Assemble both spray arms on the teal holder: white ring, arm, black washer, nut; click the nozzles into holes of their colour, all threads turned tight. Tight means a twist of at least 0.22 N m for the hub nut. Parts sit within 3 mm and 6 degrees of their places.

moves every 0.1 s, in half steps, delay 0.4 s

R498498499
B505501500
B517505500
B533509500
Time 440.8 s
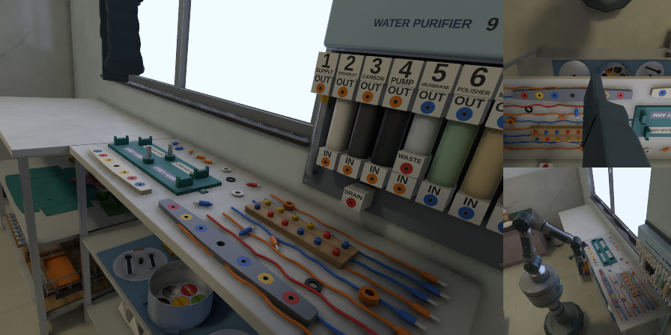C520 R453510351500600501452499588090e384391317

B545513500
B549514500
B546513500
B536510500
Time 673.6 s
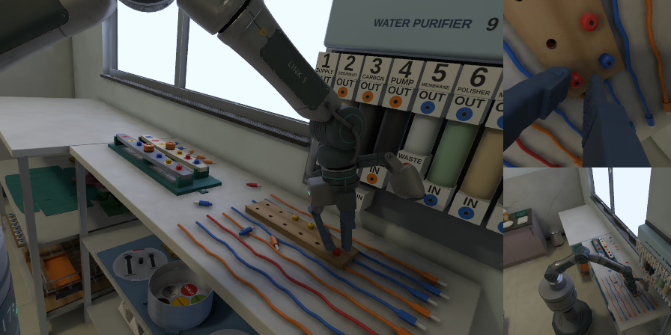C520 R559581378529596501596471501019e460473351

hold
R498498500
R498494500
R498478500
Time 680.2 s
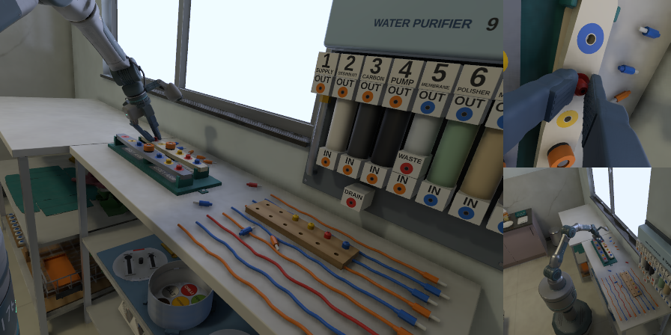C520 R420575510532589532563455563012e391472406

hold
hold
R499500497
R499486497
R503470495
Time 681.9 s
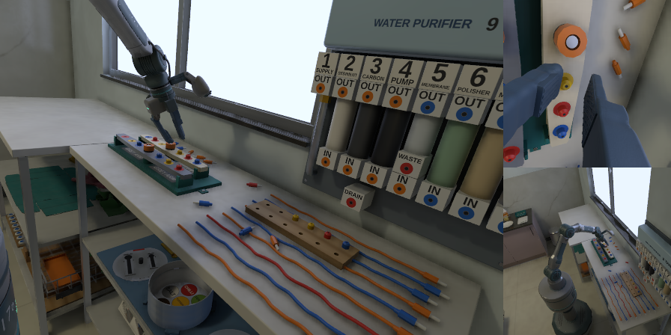C520 R449564483533591525574458552027e403456389

R603504405497526503500
R603504406497526503500
R602506406497524504500
R603506407497524504500
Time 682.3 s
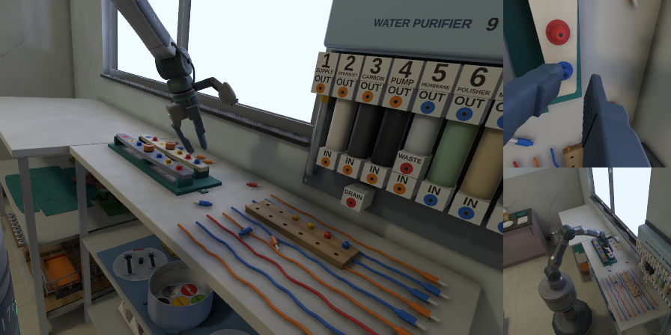C520 R471564463534592517584462540027e412453381

R603510407498524504500
R603510408498522504500
R604514410500520502500
R605516410500518502500
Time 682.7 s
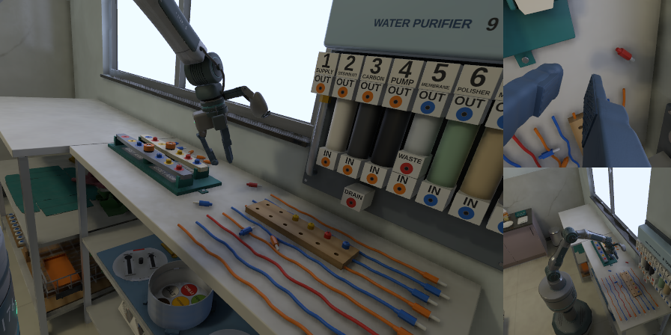C520 R493565444533594510591466525027e422453375

R604520413498516502500
R600524418498514502500
R580530440
R558530463500504498500
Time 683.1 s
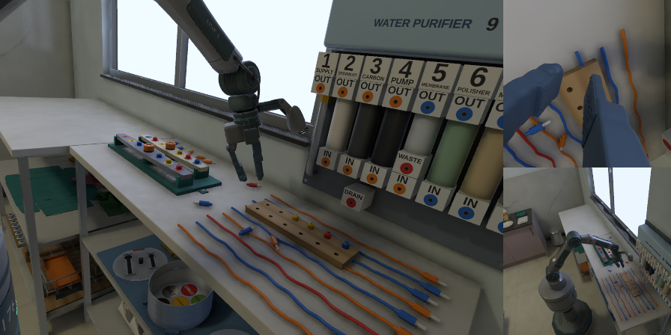C520 R515568426530595504595469510027e433457370

R528518484
hold
R498496500
hold
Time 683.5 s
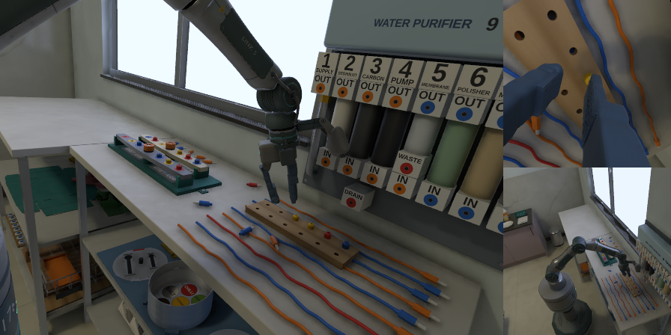C520 R537575409528596501596472501027e448467365

hold
hold
R496498501
R496498503
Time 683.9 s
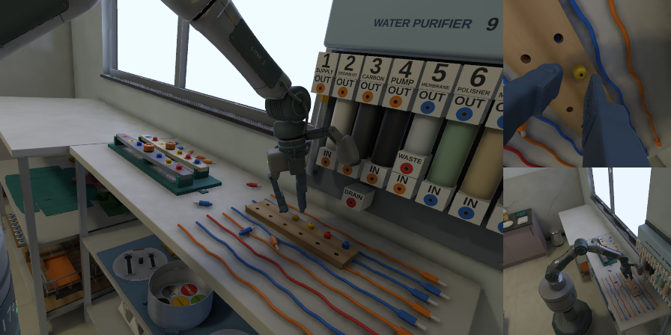C520 R539576408529596501596471501027e449467365

hold
hold
R498498498
hold
R502500500500500500492
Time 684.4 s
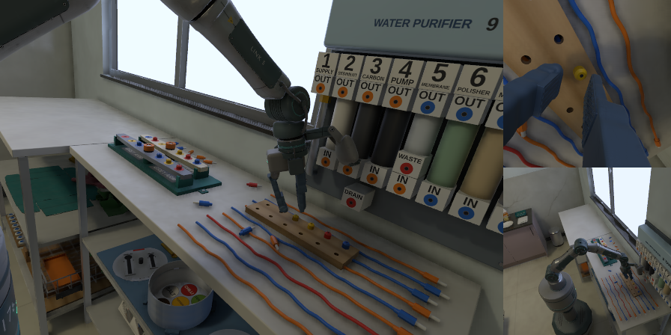C520 R539577408529596501596471501027e449467365

R508502503
R511506505
R506508503
R500510500
R498512498
R498518498
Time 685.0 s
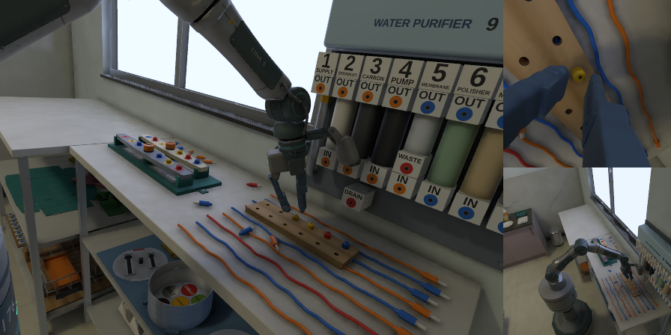C520 R540577409529596501596471501019e450469366

R498524498
R498522498
hold
R498500500500500500488
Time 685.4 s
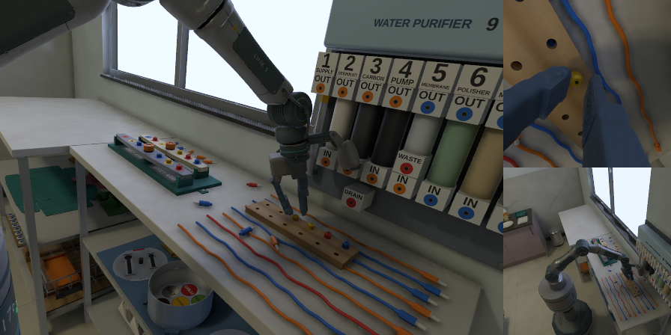C520 R541580409529596501596471501019e451471366

hold
hold
hold
R498498498
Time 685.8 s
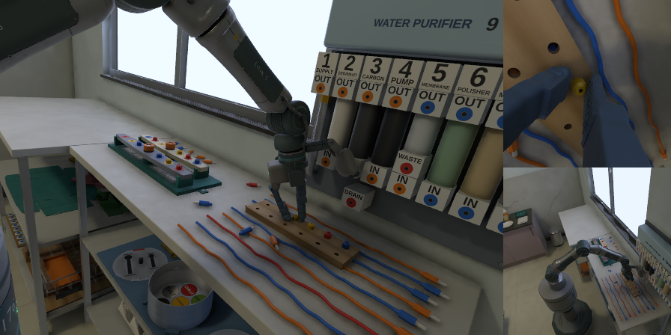C520 R541584409529596501596471501019e452472367

hold
R498488498
R498470498
R486452504
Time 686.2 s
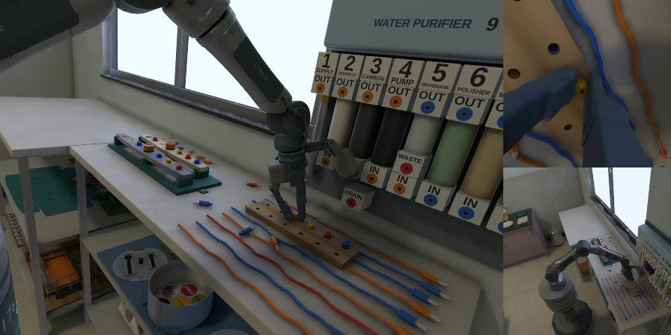C520 R541584409529596501596471501012e452472367

R468440515500498500500
R440438533500494498500
R416442554500490498500
R402452571500486498500
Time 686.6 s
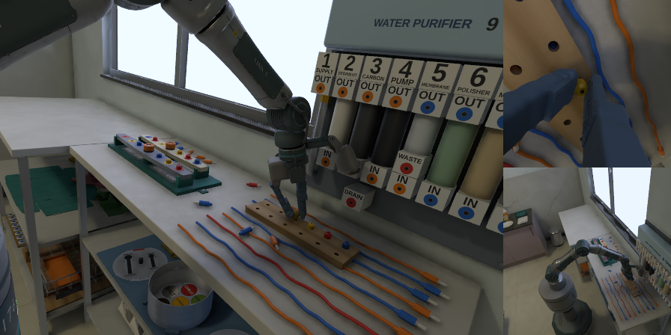C520 R541581409529596501596471501012e451471367

R398462577500484500500
R398470581500482500500
R398474582500480500500
R398476582500478498500
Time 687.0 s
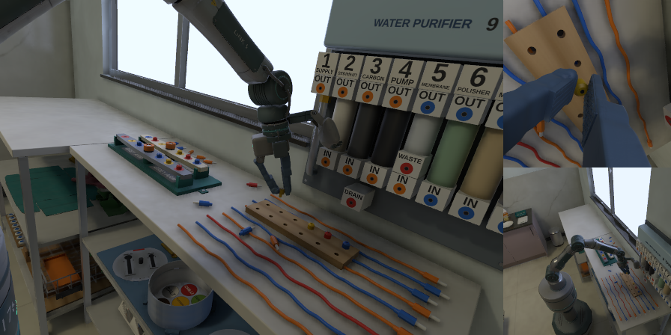C520 R527569418531595502595469506012e442462367

R397480583502476498500
R398482583502476498500
R398484583502476498500
R398486583502476498500
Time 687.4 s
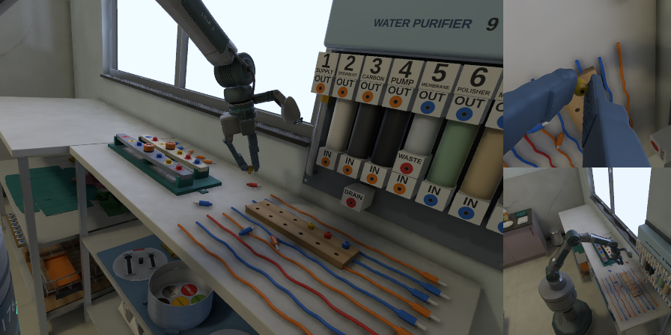C520 R503563437531595506592468520012e426454372

R398490584500474498500
R398494585500474498500
R399496585502476499500
R398496586503476499500
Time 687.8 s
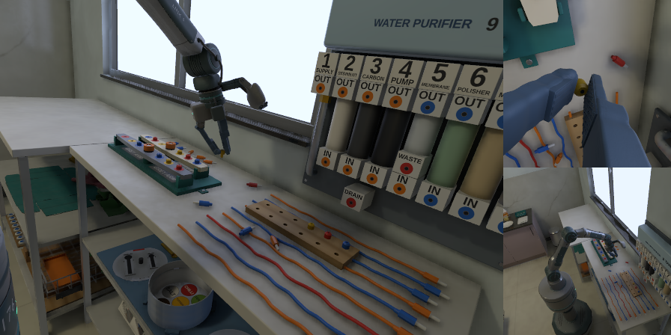C520 R482560454532594513587466536012e416452377

R400498586503476499500
R399504585503478499500
R401510585503480499500
R402516586503482499500
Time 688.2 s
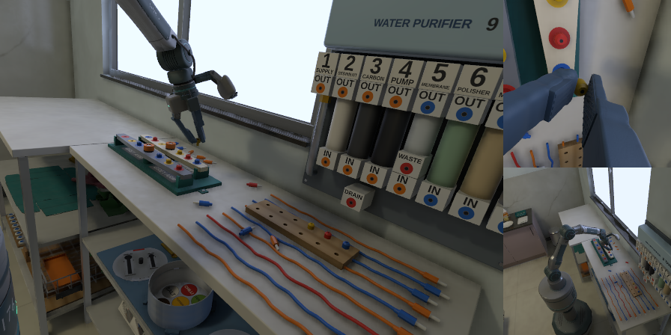C520 R464559470531593517580464549012e409453382

R406526583503484499500
R424536569503486499500
R450542547503490499500
R475534524
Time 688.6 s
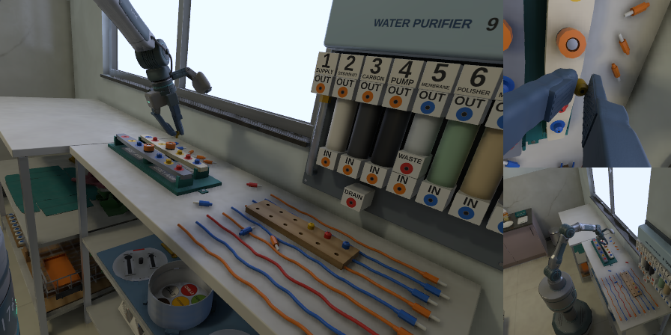C520 R440561491529593523570463561012e400459393

R490516508
hold
R501498496
hold
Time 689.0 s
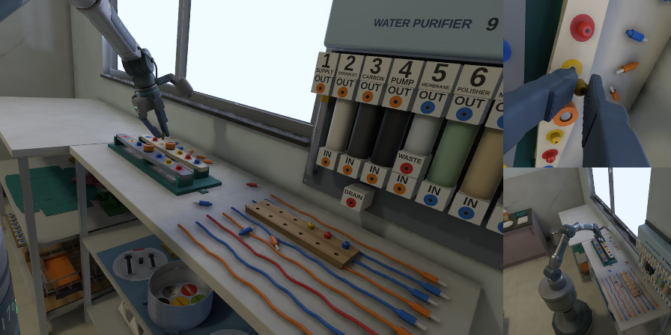C520 R428570502528592526565462566012e395467402

R501498496501498503500
R502500494499498504500
R503502492
R502504494499500502500
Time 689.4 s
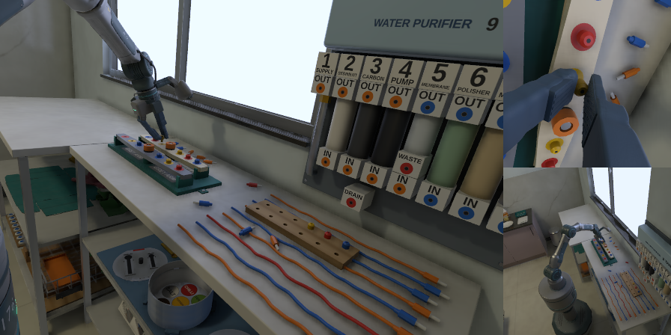C520 R428570502528592526565462566012e395467402

R498506496
R498510496
R499516497
R501520496
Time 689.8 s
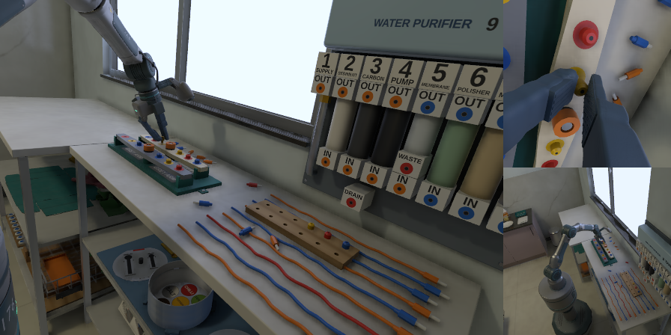C520 R429571502526593526565463566012e396467402

R501526496
R501530496
R501534496
hold
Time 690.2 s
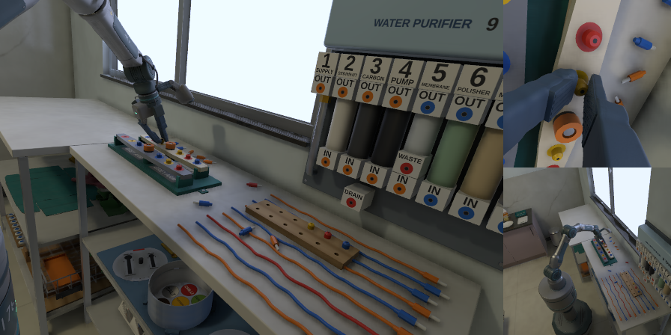C520 R428574502526593526565463566012e397468403

R501518496
R501504496
R501496496
hold
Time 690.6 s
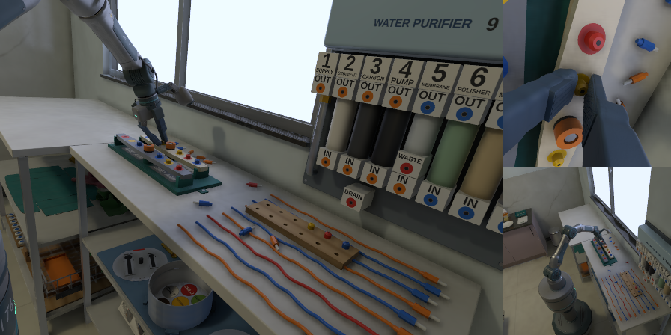C520 R428575502526593527565462566012e397469403

hold
R501494496500500500510
R501494496500500500506
hold
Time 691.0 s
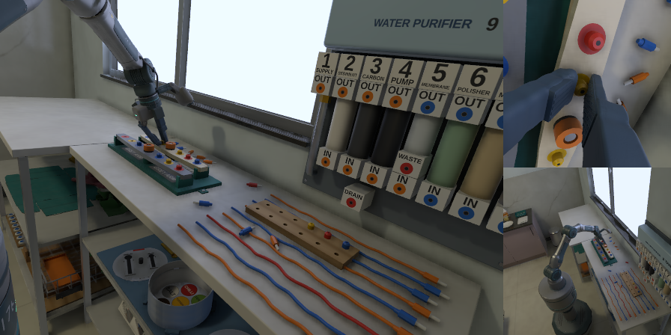C520 R428575502526593526565464566012e397469403

hold
R498500496
R497484498
R502468494
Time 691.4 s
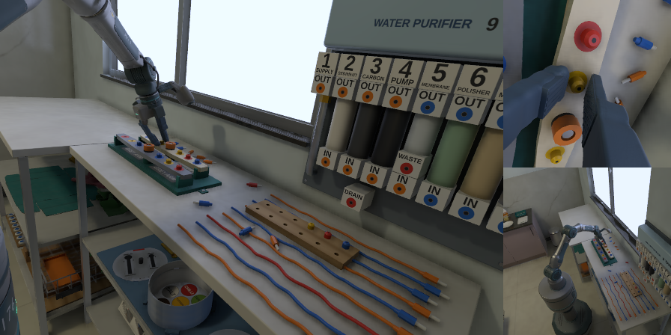C520 R429574502525593526566464566020e397468403

R517456475500504500500
R541458451500506500508
R571466427500510500500
R590476411499514502500
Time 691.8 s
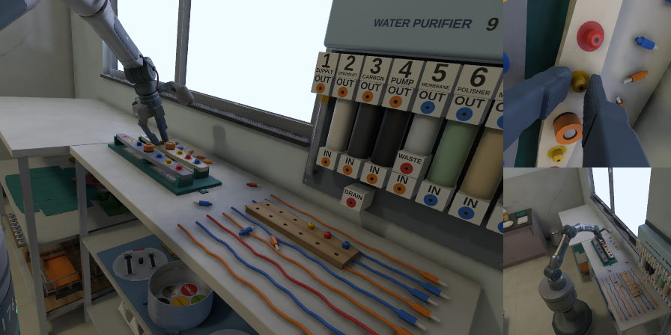C520 R429573502526593526565464566019e397468402

R599484404499518502500
R600488404499520502500
R602494403497520501500
R602496406497522501500
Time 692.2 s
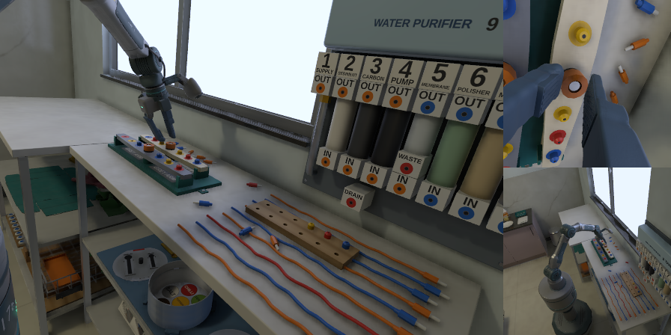C520 R439566491527593524569464563027e399461395

R602498406497524501500
R602498404499524502500
R603500404499524502500
R603500406497524501500
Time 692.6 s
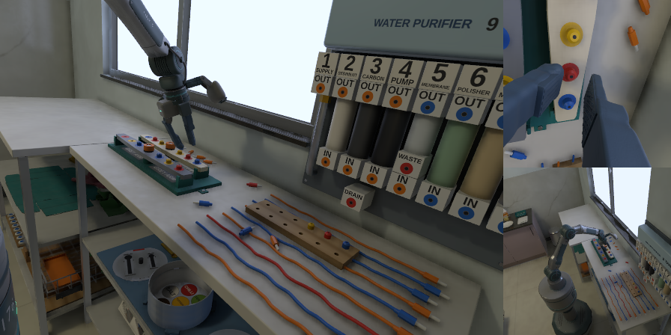C520 R461564471528594520577465553027e408455385

R604502407498526501500
R603504408498526501500
R604506407498524502500
R603506407500524500500
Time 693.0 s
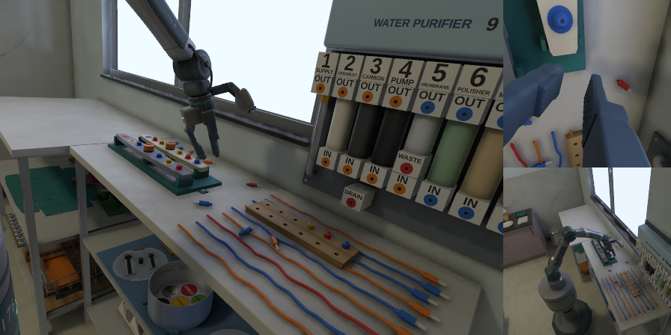C520 R485565450529595514587467537027e419453376

R603508409500522500500
R603510409500522500500
R605514412498520500500
R604516412498518500500
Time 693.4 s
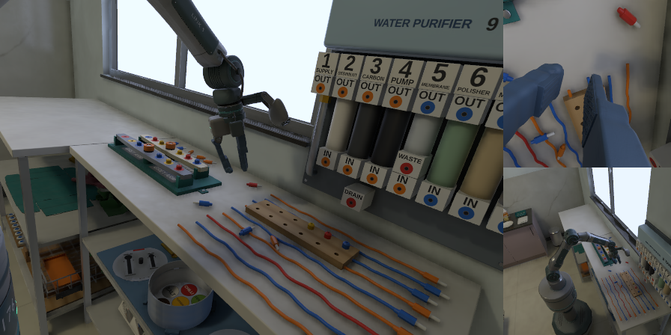C520 R504566433529595508592469523027e426454372

R605520414500516500500
R601524419500514500500
R583528440
R558528465500504498500
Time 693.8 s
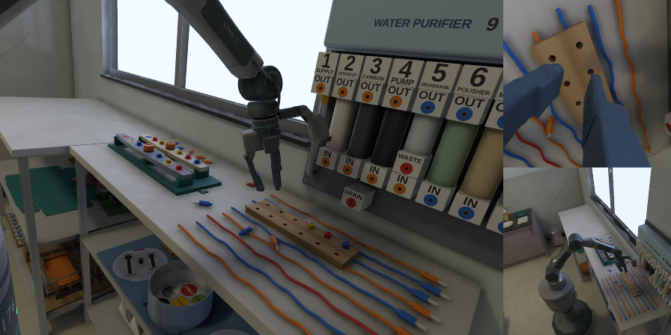C520 R526569415529596504595471509027e438458366

R528518484
hold
hold
hold
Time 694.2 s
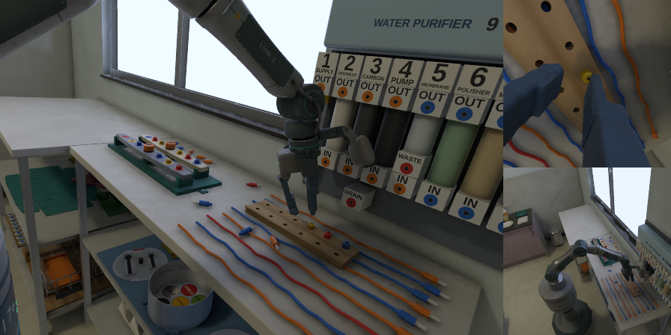C520 R546575401528596502596472502027e451467361

R503502506498500500492
R508506511498502500500
R505508509
R503508504
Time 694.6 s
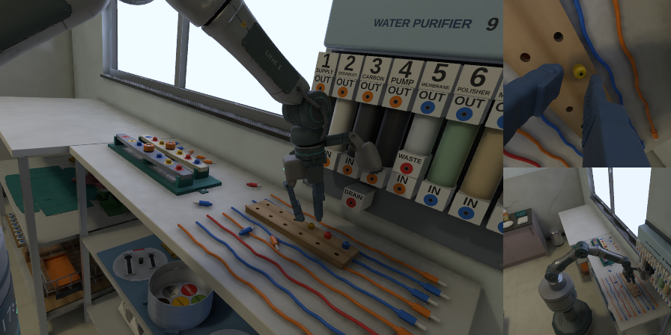C520 R548577400529596502596471501027e454470361

R498510500
R498514500
R498520500
R498524498
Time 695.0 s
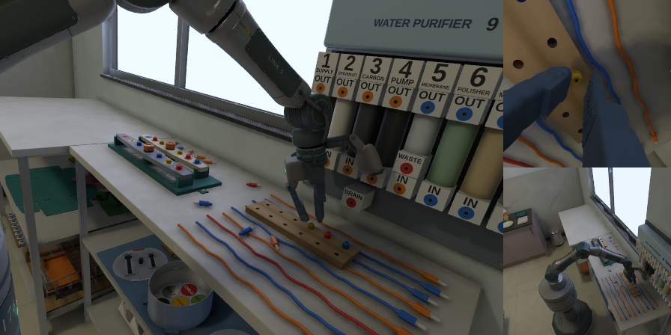C520 R549579401529596500596471500019e455473362

R498516498
R498504498500500500489
hold
hold
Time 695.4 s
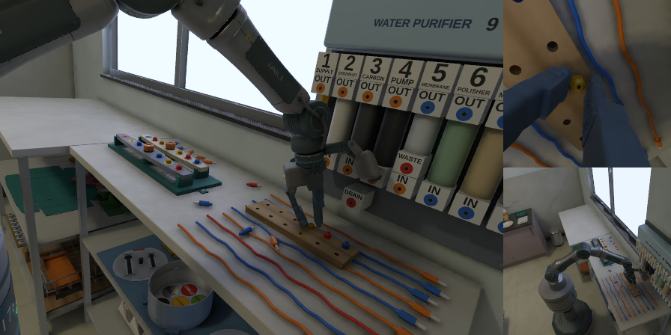C520 R549582401529596501596471500019e456474363

hold
hold
hold
R498494500
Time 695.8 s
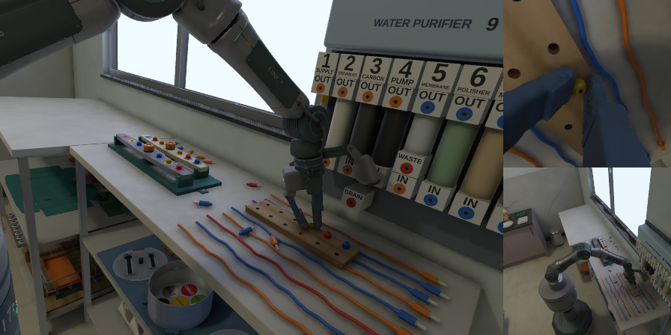C520 R549584401529596500596471500014e457475363

R498480500
R494462501
R478446513500496498500
R454442529500494498500
R424446551500492498500
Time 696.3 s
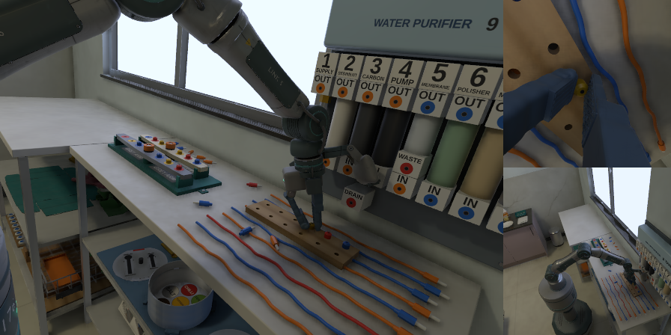C520 R549584401529596500596471500012e457475363

R403456563500490500500
R393466570500486500500
R392472572500484500500
R391478574500484500500
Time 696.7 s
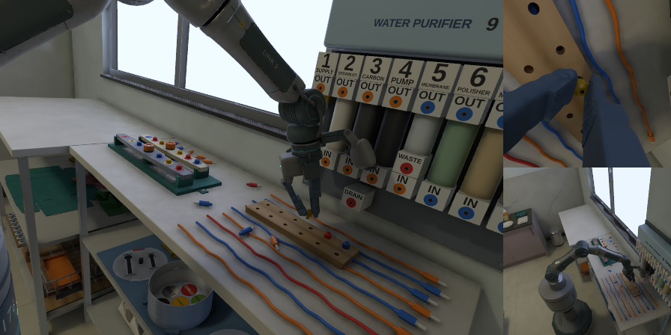C520 R543573405530595501595470503012e448466364

R389480572500484500500
R389484574500482498500
R389484572500482498500
R391488573500480500500
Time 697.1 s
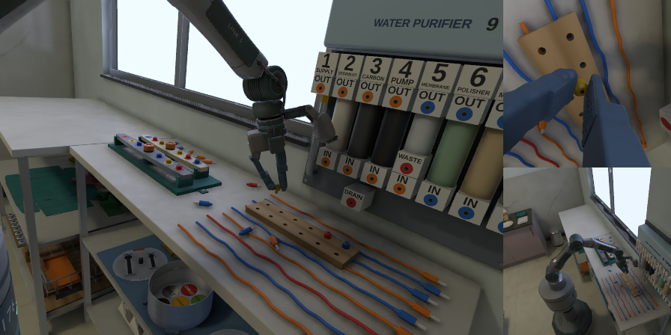C520 R521567420531595504594469513012e434457368

R390488572502480500500
R390490573502480500500
R388490573502480498500
R390492572500480498500
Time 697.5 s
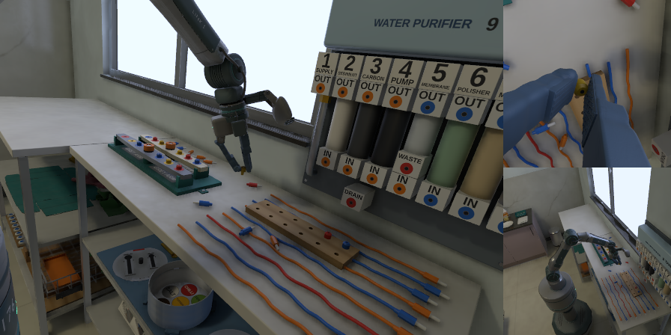C520 R498564435532594507591467524012e422452371

R391494573500480498500
R391496574502480500500
R390498573502480501500
R389498572503480499500
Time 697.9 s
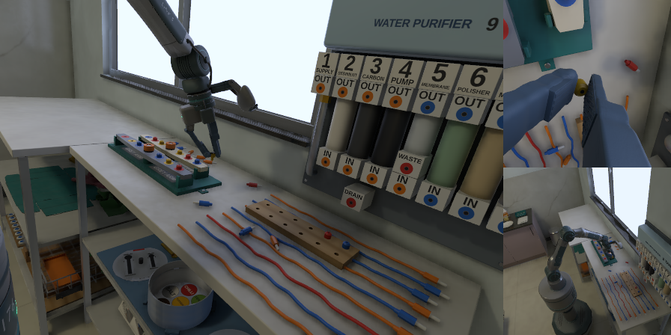C520 R475562451532594512586466537012e411450376

R390498571503480499500
R390500573503482499500
R390502572502482501500
R389506572502484501500
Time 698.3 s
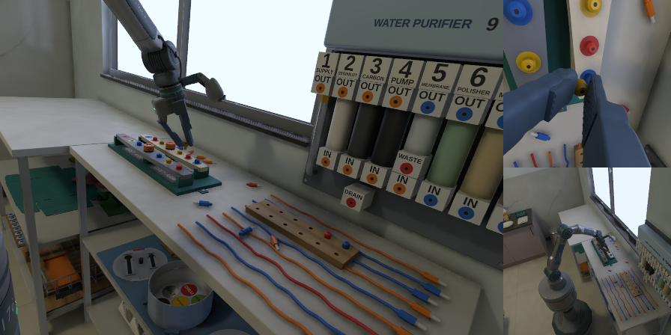C520 R455562465531594516581465548012e404450380

R391508570503484499500
R391514571503486499500
R397518568503488499500
R420526552502492501500
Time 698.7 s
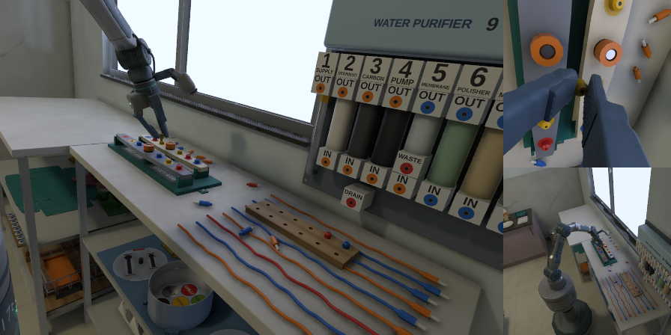C520 R432563480530593521573463558012e395453387

R446528533502494501500
R474518514
hold
hold
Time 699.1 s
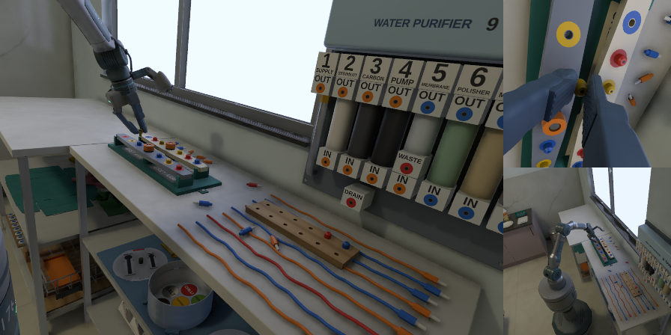C520 R410566495529593525567462564012e386460396

hold
hold
hold
R501496496
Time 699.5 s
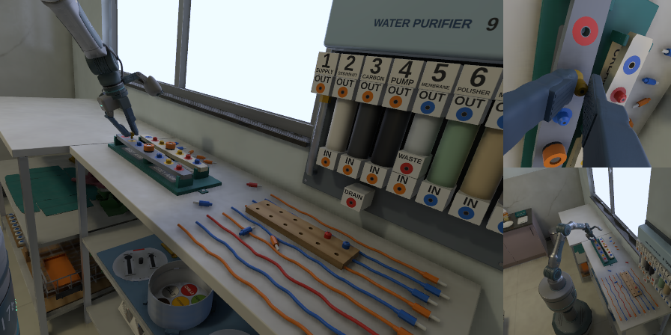C520 R402570500528593526565462566012e383464400

hold
hold
hold
R502500494499500502500
R503502492498498503500
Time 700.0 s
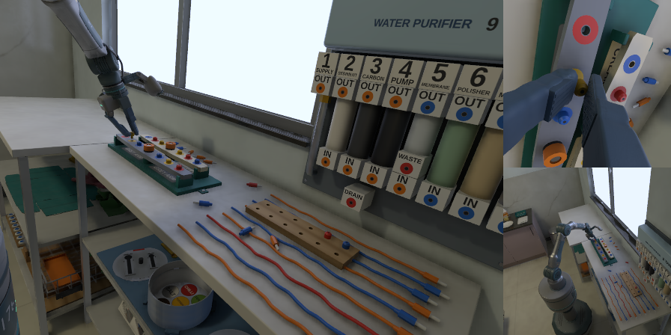C520 R402570500528593526565462566012e383463400

R502504494
R499504497
R497508498
R498512496
R499518497
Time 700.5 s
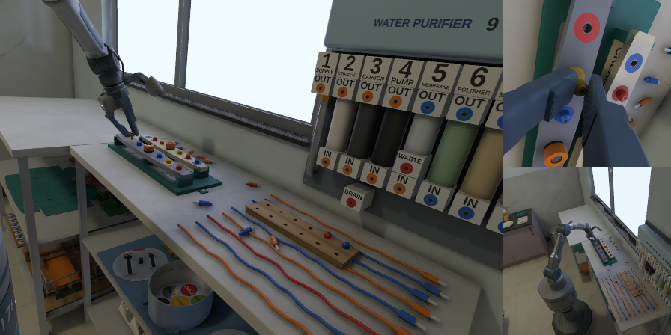C520 R403571499526593525565464567012e384463400

R501522496
R501528496
R501532496
R501528496
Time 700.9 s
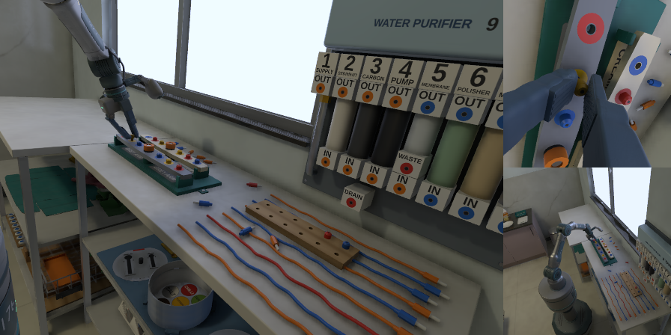C520 R403573499526593525565464567012e384464401

R501522496
R501510496
R501496496
R501494496
